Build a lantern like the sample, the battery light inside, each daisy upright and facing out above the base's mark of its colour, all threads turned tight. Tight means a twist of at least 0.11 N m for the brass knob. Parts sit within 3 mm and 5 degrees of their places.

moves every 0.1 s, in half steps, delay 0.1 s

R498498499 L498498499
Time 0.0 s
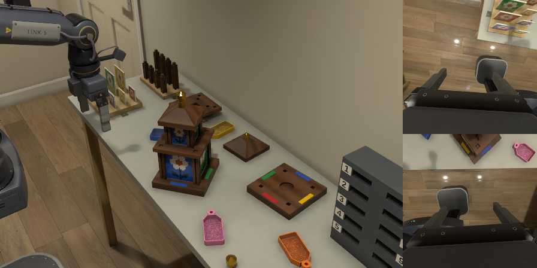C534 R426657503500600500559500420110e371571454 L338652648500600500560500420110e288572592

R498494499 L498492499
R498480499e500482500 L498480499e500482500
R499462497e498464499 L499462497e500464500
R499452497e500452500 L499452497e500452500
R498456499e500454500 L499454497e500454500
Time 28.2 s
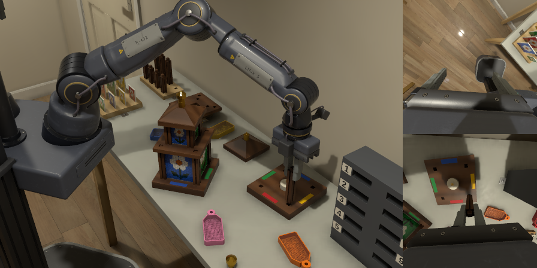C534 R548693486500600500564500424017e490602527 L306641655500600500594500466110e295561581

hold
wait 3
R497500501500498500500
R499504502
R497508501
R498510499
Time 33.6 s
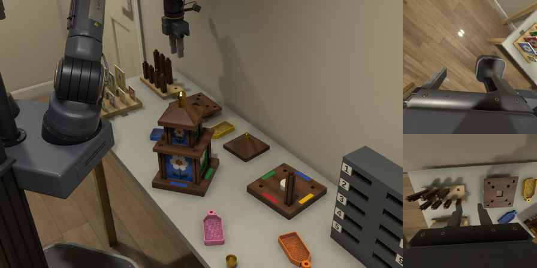C534 R468678647500600499555499417036e419589593 L306641655500600500594500466110e295561580

R456520590503502499500
R474532554
R488538523
R498536504
R502528496
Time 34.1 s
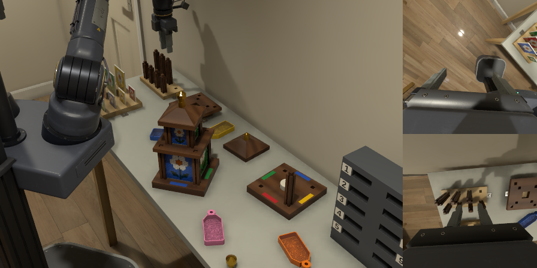C534 R459684666501600500554500416036e419602601 L306641655500600500594500466110e295561580

R504514497
R502504496
hold
hold
hold
hold
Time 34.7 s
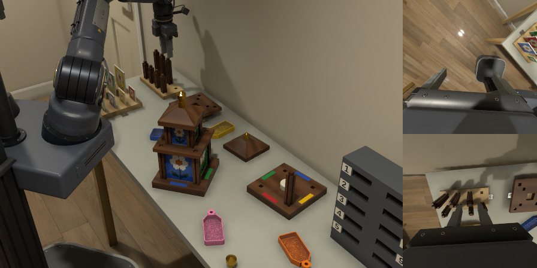C534 R459687666501600500554500416036e419604602 L306641655500600500594500466110e295561580

R504498497
hold
hold
R502498496
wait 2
R501512498499500502500
R501526498
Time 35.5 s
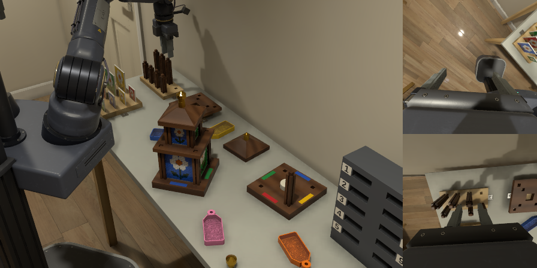C534 R459687666501600501554500416036e419604602 L306641655500600500594500466110e295561580

R499538497499502502500
R499538497
R501536498e499526511
R501528498
R501516498
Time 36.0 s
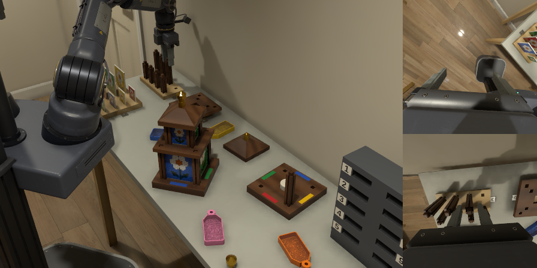C534 R459697666500600500553500415036e420610604 L306641655500600500594500466110e295561580

hold
R499500497
R499500497500500500472
hold
hold
hold
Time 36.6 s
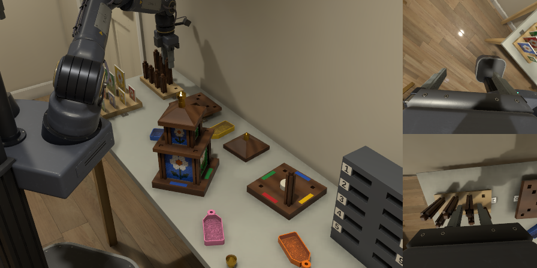C534 R459698666500600500553500415028e420610604 L306641655500600500594500466110e295561580

hold
hold
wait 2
R502476496
R505454491
R522442466500498500500
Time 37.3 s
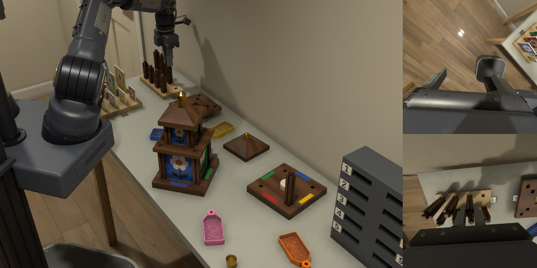C534 R459696666500600500553500415017e420609604 L306641655500600500594500466110e295561580

R539446437
R560458410500498500500
R571470393500498500500e520438461
R576480384500498500500e527444460
R576480384500496500500e533450458
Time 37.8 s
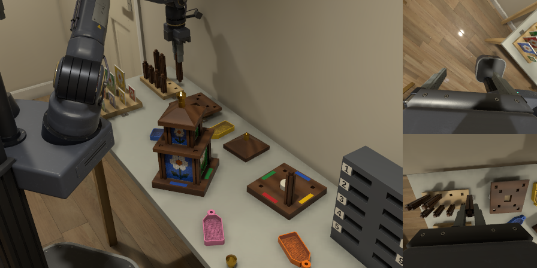C534 R474685643500600500555501416017e424591594 L306641655500600500594500466110e295561580

R577480382
R578480380
R576480384498498499500
R575482386498496499500
R575484386e547476457
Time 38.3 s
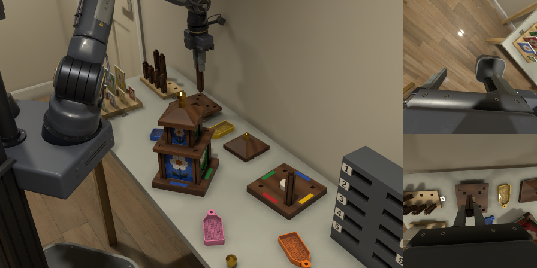C534 R492680617500600500557500418017e433582584 L306641655500600500594500466110e295561580

R576484384500498500500e549480458
R578484380500498500500e552484457
R574488383500496500500e554490456
R578490380e557496455
R575492386500498500500e556502457
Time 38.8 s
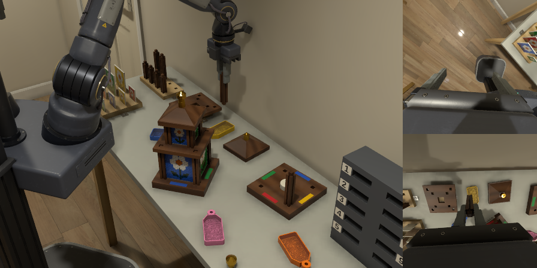C534 R511677587500600500559500419017e446576572 L306641655500600500594500466110e295561581

R576492384500498500500e558508458
R576494384500496500500e559514461
R574496383
R577498382498498499500
R573500385499498497500
